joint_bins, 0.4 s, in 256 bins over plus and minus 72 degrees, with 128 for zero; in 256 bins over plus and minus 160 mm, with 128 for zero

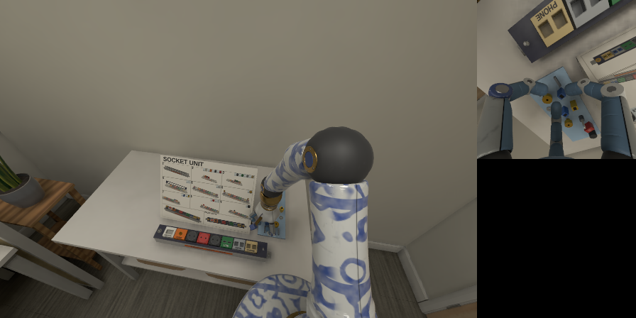R joints -13 32 7 123 -7 25 -4, 416 122 81, 0 0 -100, 87 49 0, 29, tips 0 -23 133, 20 11 133, -19 11 133. Torso joints 582. Base. Camera 21 165 812, 72 12 -69, 16 -99 0

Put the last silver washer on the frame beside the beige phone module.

146 144 128 106 126 134 110 53 128 128 128 128 128 128 128 128 128 128 128 128 128
